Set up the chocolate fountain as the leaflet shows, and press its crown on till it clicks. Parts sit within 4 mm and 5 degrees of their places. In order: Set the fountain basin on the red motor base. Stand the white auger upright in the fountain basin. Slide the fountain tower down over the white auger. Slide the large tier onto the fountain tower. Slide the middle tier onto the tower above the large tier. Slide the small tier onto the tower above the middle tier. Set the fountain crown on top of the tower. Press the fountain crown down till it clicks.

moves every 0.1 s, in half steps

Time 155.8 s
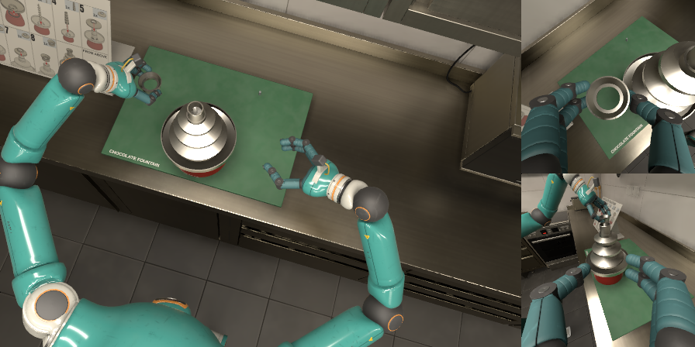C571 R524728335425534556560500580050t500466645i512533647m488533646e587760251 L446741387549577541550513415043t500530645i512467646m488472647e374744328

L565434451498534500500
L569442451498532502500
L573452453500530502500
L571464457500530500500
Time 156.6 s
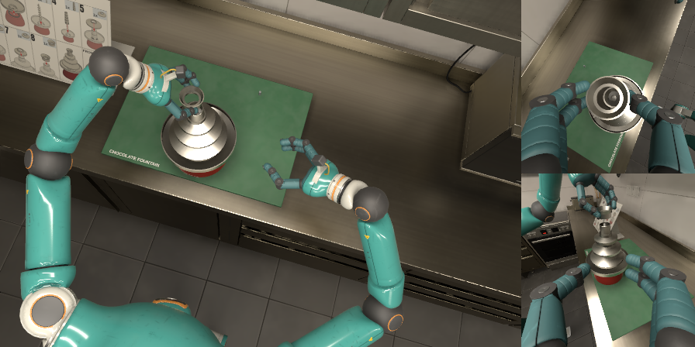C571 R524728335425534556560500580050t500466645i512533647m488533646e587761251 L473726369561578516511512401043t500530645i512467646m488472647e396736332

L510518494500506500500
hold
hold
hold
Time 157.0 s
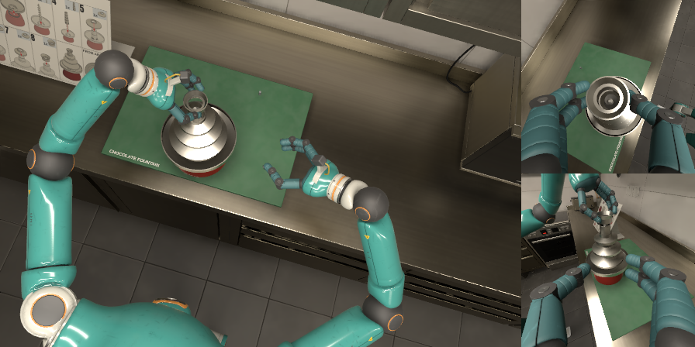C571 R524728335425534556560500580050t500466645i512533647m488533646e587760251 L474728369561578515508512401043t500530645i512467646m488472647e396737332

hold
hold
L498508498
L498516496
L498518496
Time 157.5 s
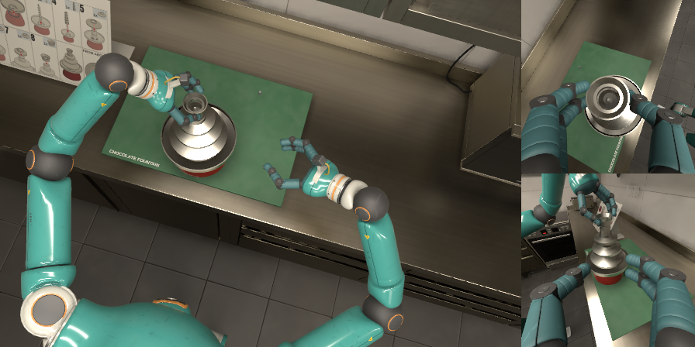C571 R524728335425534556560500580050t500466645i512533647m488533646e587761251 L474731368561578515508512401043t500530645i512467646m488472647e395739332

L498516498
L500514500
L500516500
L500510500
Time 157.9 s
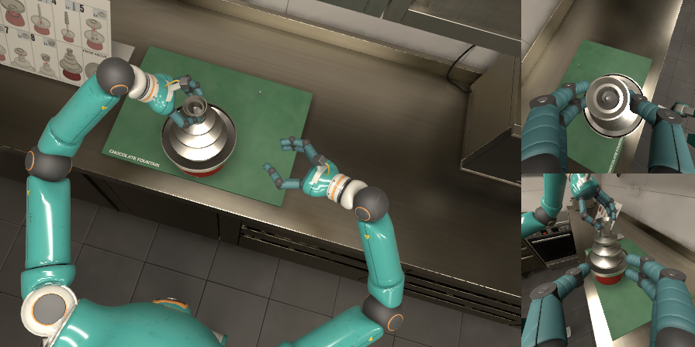C571 R524728335425534556560500580050t500466645i512533647m488533646e587761251 L473734368561578515508513401043t500529645i512467646m488472647e393741332

Lm500510497
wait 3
Lt500496499i500503499m500505499
Lt500501500i500499500m500500501
Lt500502500i500498500m500498500
Lt500503500i500497500m500497500
Lt500504500i500496500m500497500
Lt500508500i500493500m500491500
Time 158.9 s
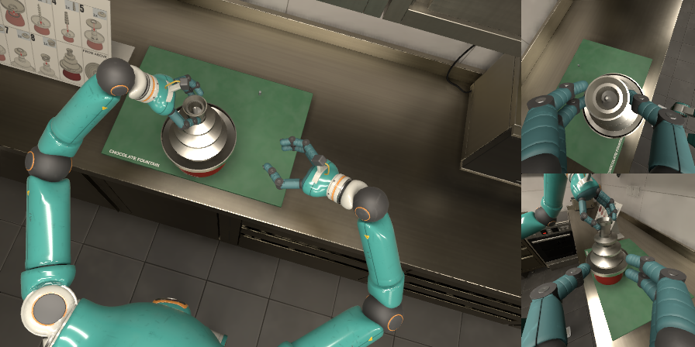C571 R524728335425534556560500580050t500466645i512533647m488533646e587761251 L473734368561578515508512401049t500532645i512464646m488469647e393741332

Lt500509500i500493500m500490500
Li500497500
Lt500504500
hold
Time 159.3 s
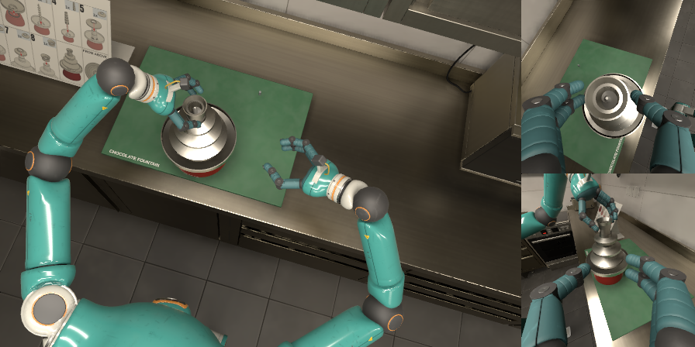C571 R524728335425534556560500580050t500466645i512533647m488533646e587761251 L474734368561578515508512401065t500541645i512459646m488460647e393741332

hold
hold
L500482500
L502466500
L504464500502504506500
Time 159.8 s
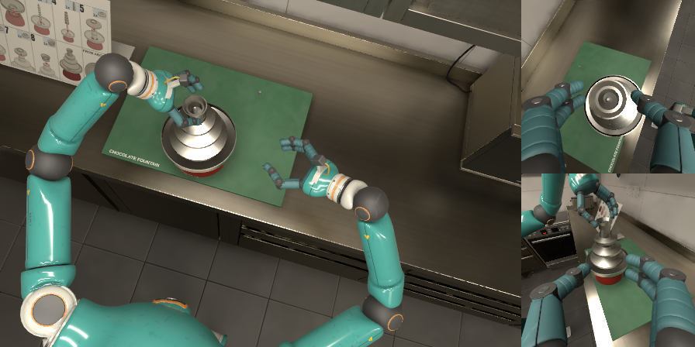C571 R524728335425534556560500580050t500466645i512533647m488533646e587760251 L474730368561578515508513401065t500541645i512459646m488460647e394739332

L504470502504510512500
L506474502506514518500
Re500498500 L506478502506514520500e530444488
L504484502504510518500e520448486
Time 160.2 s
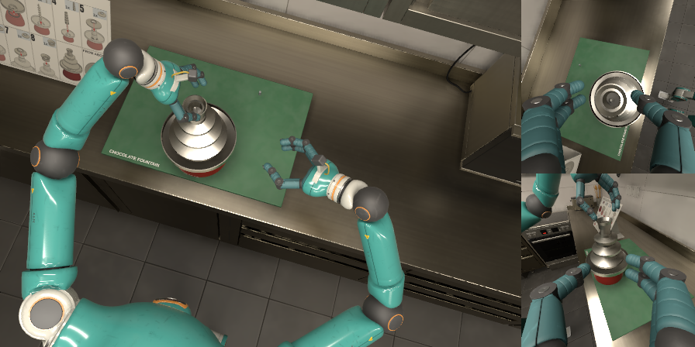C571 R524728335425534556560500580050t500466645i512533647m488533646e587760251 L475724368551585512496516401065t500541645i512459646m488460647e402728331

Re498504502 L500488502504506512500e514466490
Le506484496
hold
hold
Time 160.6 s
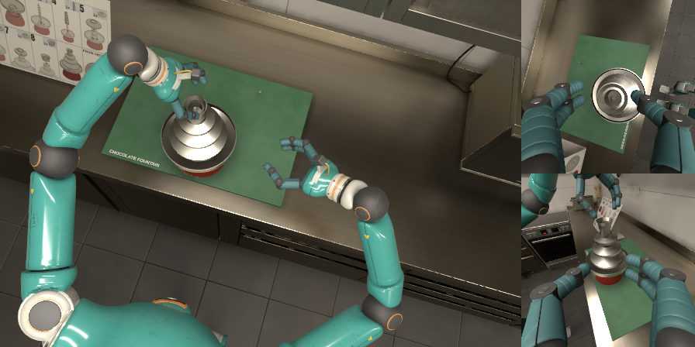C571 R524728335425534556560500580050t500466645i512533647m488533646e587761251 L475723369548587512493517402065t500541645i512459646m488460647e403723329

Lt500496500i500504500m500504500
Lt500495500i500505500m500505500
Lt500495500i500505500m500505500
L500500500t500495500i500505500m500505500
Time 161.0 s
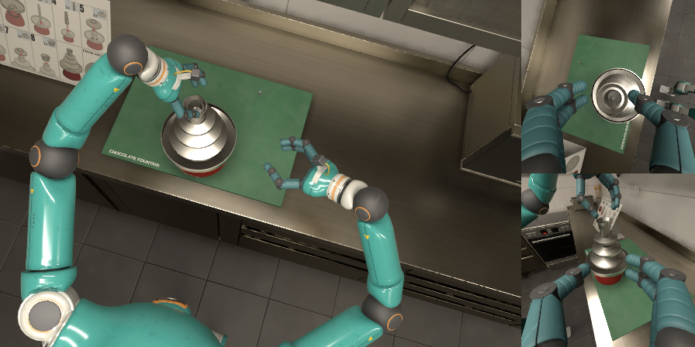C571 R524728335425534556560500580050t500466645i512533647m488533646e587761251 L475723369548587512493517402056t500537645i512463646m488464647e403724329

Lt500495500i500505500m500505500
Lt500495500i500505500m500505500
Lt500495500i500505500m500505500
Lt500495500i500505500m500505500
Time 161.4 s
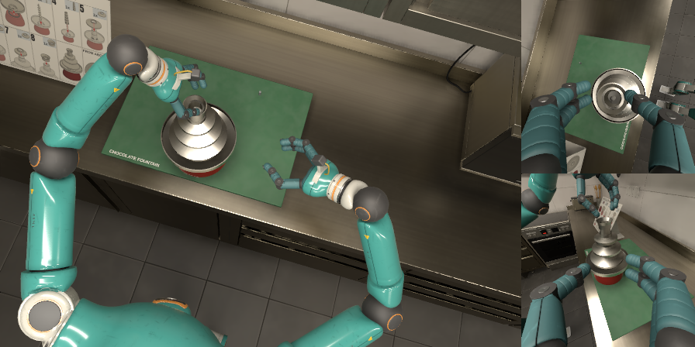C571 R524728335425534556560500580050t500466645i512533647m488533646e587761251 L475723368549587512494517402045t500531645i512468646m488469647e403724329

Lt500495500i500505500m500505500
Lt500495500i500505500m500505500
Lt500495500i500505500m500505500
Lt500495500i500505500m500505500
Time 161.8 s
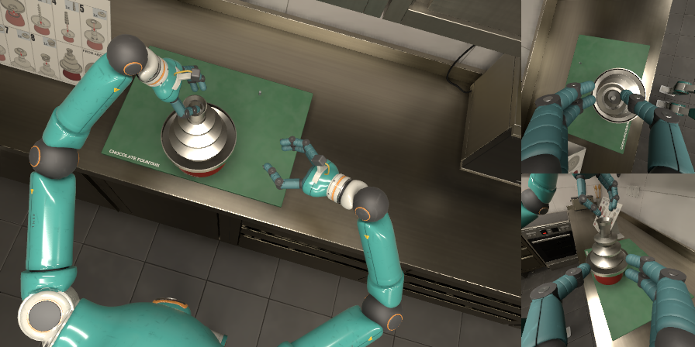C571 R524728335425534556560500580050t500466645i512533647m488533646e587761251 L475723368549587512494517402033t500525645i512474646m488475647e403724329

Lt500495500i500505500m500505500
Lt500495500i500505500m500505500
Lt500495500i500505500m500505500
Lt500495500i500504500m500505500
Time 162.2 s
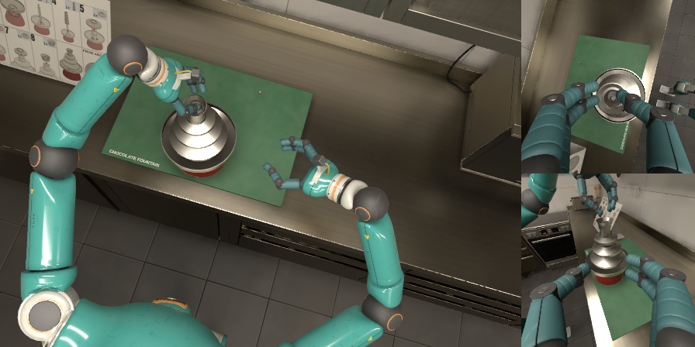C571 R524728335425534556560500580050t500466645i512533647m488533646e587761251 L475723368549587512494517402022t500519645i512480646m488481647e403724329

Lt500495500i500504500m500505500
Lt500495500i500505500m500505500
Lt500495500m500505500
Lt500496500i500505500m500506500
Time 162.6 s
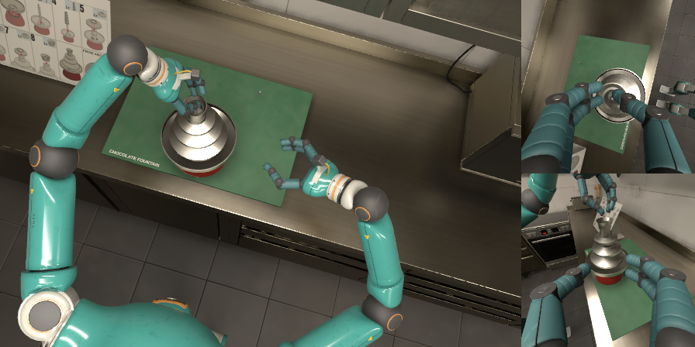C571 R524728335425534556560500580050t500466645i512533647m488533646e587761251 L475723368549587512494517402011t500513645i512485646m488486647e403724329

Lt500497500i500505500
Li500505500
Lt500497499i500502499m500503499
Lt500492497i500505498m500507497
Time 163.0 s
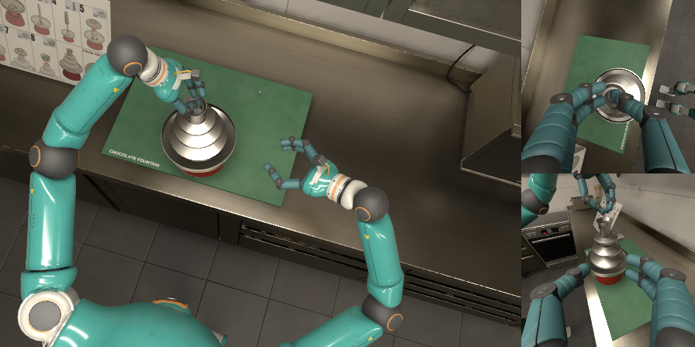C571 R524728335425534556560500580050t500466645i512533647m488533646e587761251 L475723368549587512494517402003t500510645i512489646m488491646e403724329

Lt500500501i500501500m500500499
Lt500502501m500498501
hold
Lm500498501
hold
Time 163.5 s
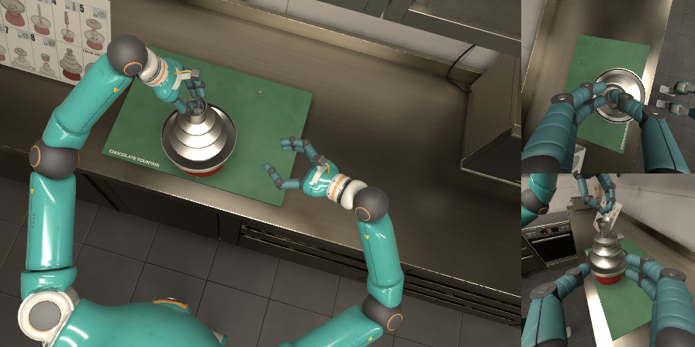C571 R524728335425534556560500580050t500466645i512533647m488533646e587761251 L475723368549587512494517402004t500511645i512490646m488490647e403724329

L500502500
L500512500500502500500
L500522500
L500526500
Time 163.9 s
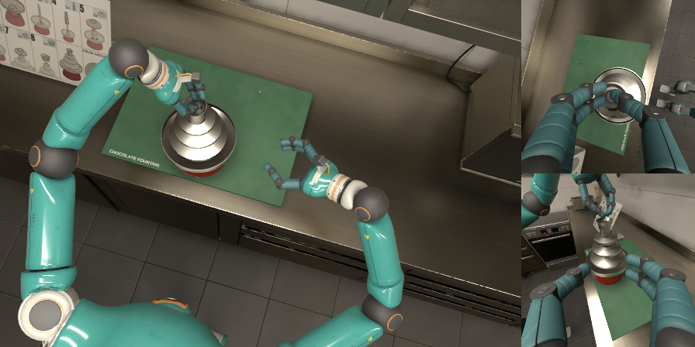C571 R524728335425534556560500580050t500466645i512533647m488533646e587761251 L475727368549587512493517402004t500511645i512490646m488490647e402725330

L500526500
L500522500
L500520500498502500500
L500518500
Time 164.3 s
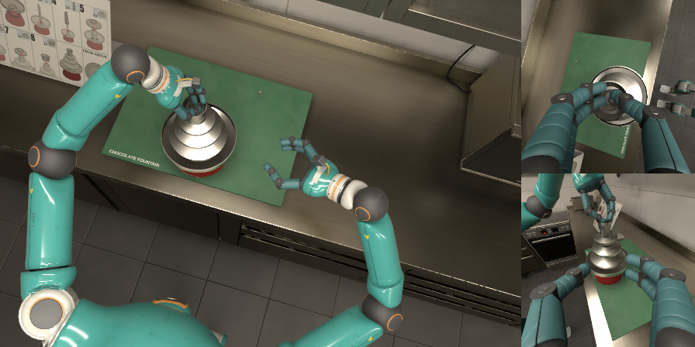C571 R524728334425534556560500580050t500466645i512533647m488533646e587761251 L475731368549586511492517402004t500511645i512490646m488490646e400729331

L500518500
L500524502
L500532502
L500536502i500501501
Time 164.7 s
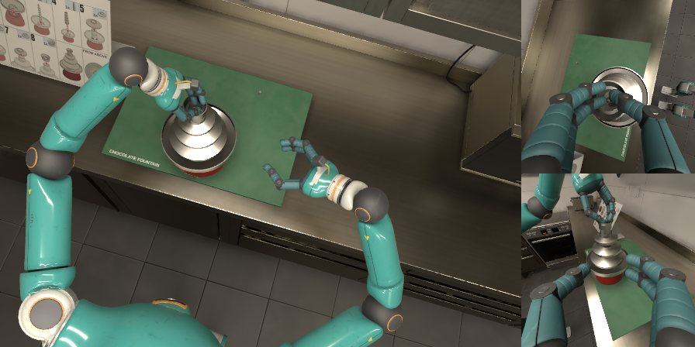C571 R524728334425534556560500580050t500466645i512533647m488533646e587761251 L475732368551585512492519402002t500509645i512489646m488491646e398730331

L502542504t500502501
L502540506m500498501
Lt500504501i500502502
Lt500506502i500500502
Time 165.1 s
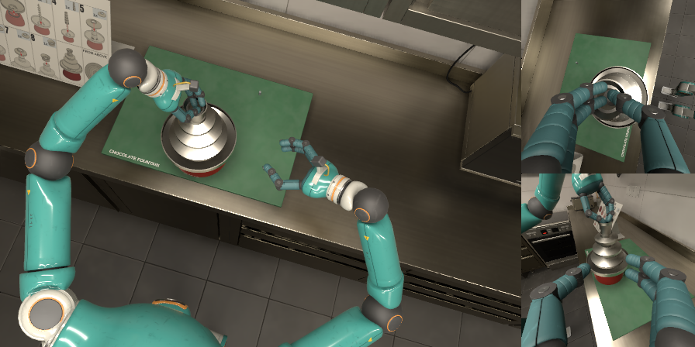C571 R524728334425534556560500580050t500466645i512533647m488533646e587761251 L474732368550585512493518402000t500508644i512491645m488492646e398731331

Lt500507503i500500503m500497502
Li500499503
L504538506t500508504
Li500497503
L504542506t500509504m500496502
L504544506m500496501
L504548508t500510504i500496503m500496501
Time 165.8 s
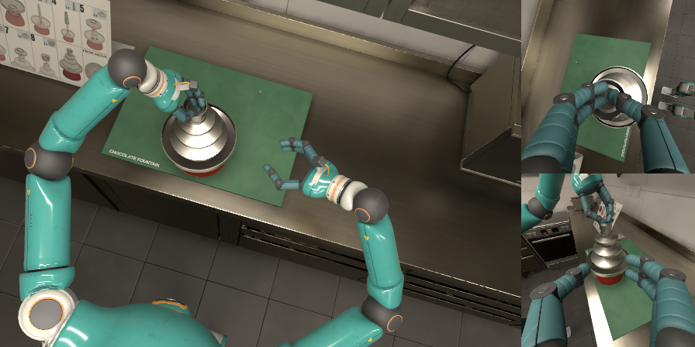C571 R524728334425534556560500580050t500466645i512533647m488533646e587761251 L474732368551585512493518402000t500508644i512492646m488491647e398731331

L504552508t500511504
Lt500512504i500495503m500495501
Lt500513504
L502504506500500500500t500512504i500496503m500497501
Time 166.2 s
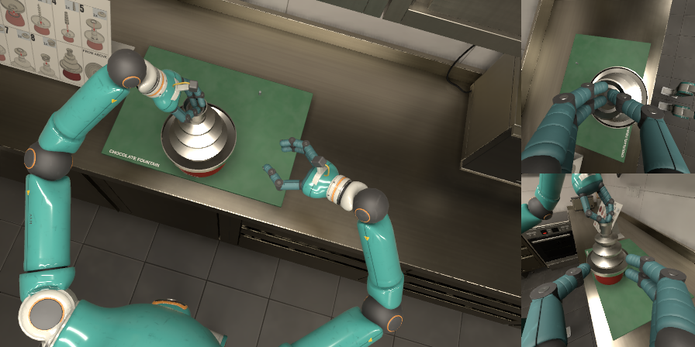C571 R524728334425534556560500580050t500466645i512533647m488533646e587761251 L474732367551585512493518402000t500508644i512492646m488491647e397731331

Lt500513504
Lt500512504
hold
Lt500509503
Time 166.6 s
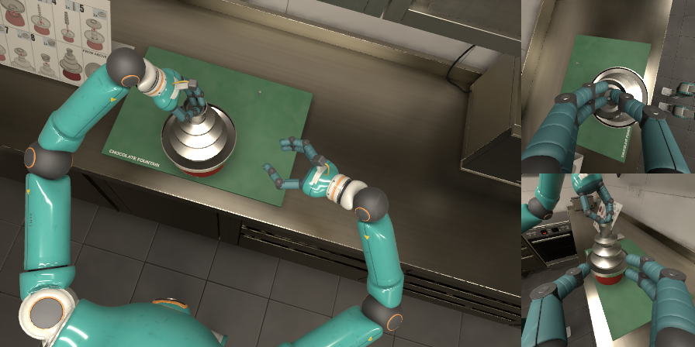C571 R524728334425534556560500580050t500466645i512533647m488533646e587761251 L474731368552585512493519402002t500511646i512492647m488492646e397731331

hold
hold
Lt500508503i500495501
L502506502t500509503i500494501m500494502
L504490502i500493501m500493502
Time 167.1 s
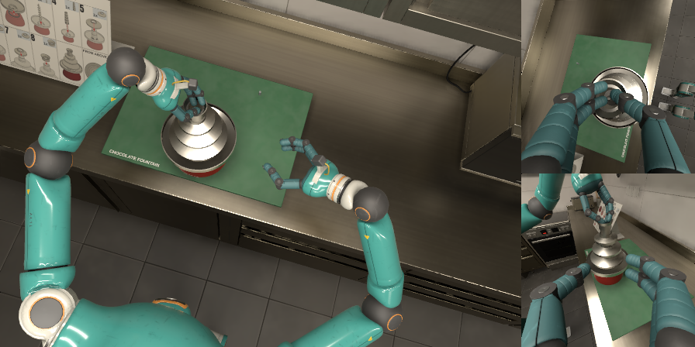C571 R524728334425534556560500580050t500466645i512533647m488533646e587761251 L474731368551585512493518402005t500512646i512490648m488491647e397731331

L504470502t500512503i500491501m500490502
L502456502500500498500t500518500i500488499m500484500
L492452502498498492500t500518498i500484499m500483499
R500502500 L470462506496498486500t500518497i500479499m500479499
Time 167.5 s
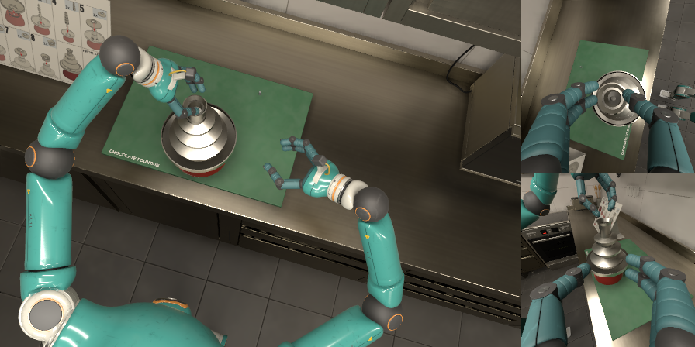C571 R524728334425534556560500580050t500466645i512533647m488533646e587761251 L473722368555583511494518402040t500532647i512476647m488474647e400726330

L448474511494498480500t500510498
L426488513492498472500
L410500511490498466500
L404512509488498466500
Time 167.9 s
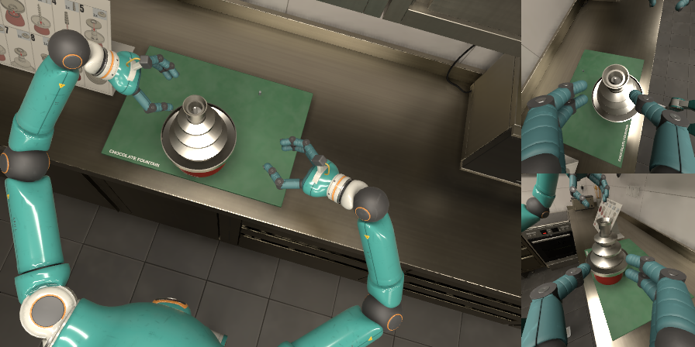C571 R524728335425534556560500580050t500466645i512533647m488533646e587761251 L456719371571570508499513401060t500539646i512462647m488462647e384732329

L402520505488498466500
L406530499490498466500
L408538493490496466500
L412540489488496466500
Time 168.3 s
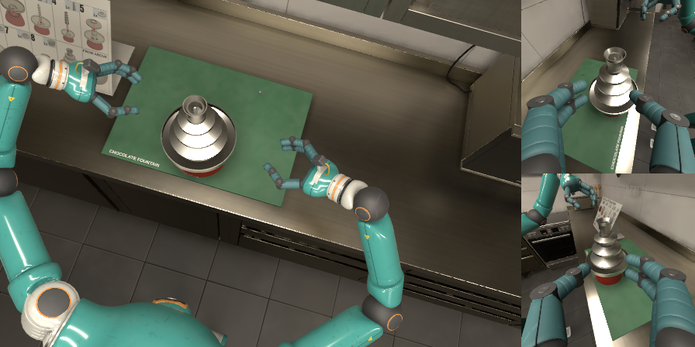C571 R524728335425534556560500580050t500466645i512533647m488533646e587761251 L436725370587549507504506400060t500539646i512462647m488462647e362747322

L418536489490498468500
L436528491492498476500
L458518495494500484500
L480510498496500492500
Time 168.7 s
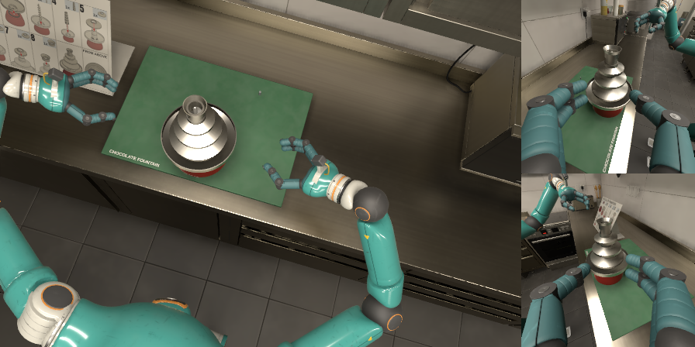C571 R524728334425534556560500580050t500466645i512533647m488533646e587761251 L424729368594535506506500400060t500539646i512462647m488462647e349758313

L494504500
hold
hold
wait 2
L500502502
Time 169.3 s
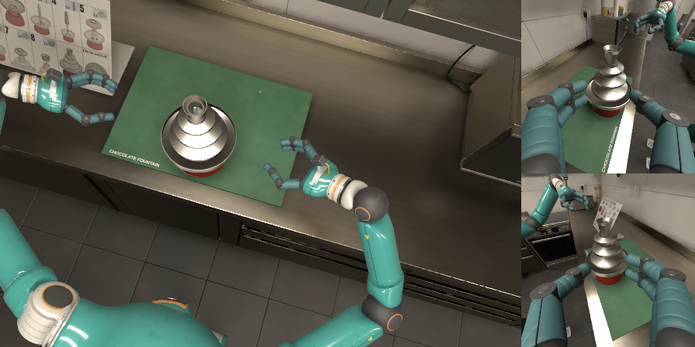C571 R524728335425534556560500580050t500466645i512533647m488533646e587761251 L424729368594535506506500400060t500539646i512462647m488462647e348759312

hold
hold
L500502500
hold
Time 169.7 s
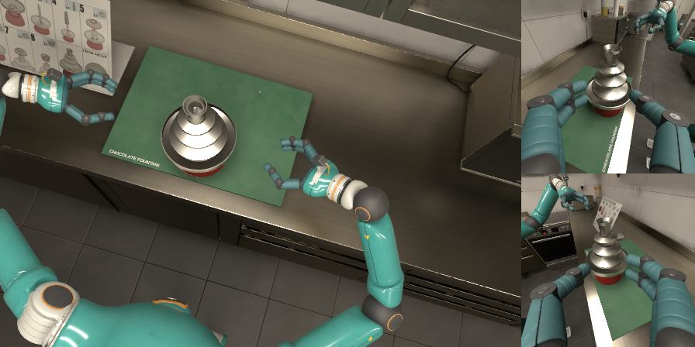C571 R524728335425534556560500580050t500466645i512533647m488533646e587761251 L424730368594535506506500400060t500539646i512462647m488462647e348759313

hold
hold
hold
hold
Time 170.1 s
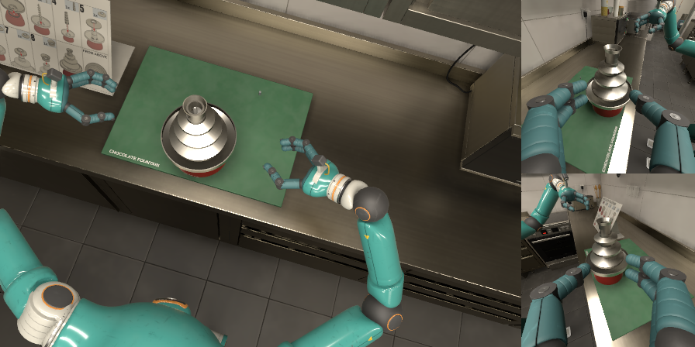C571 R524728335425534556560500580050t500466645i512533647m488533646e587761251 L424730368594535506506500400060t500539646i512462647m488462647e348759312

done
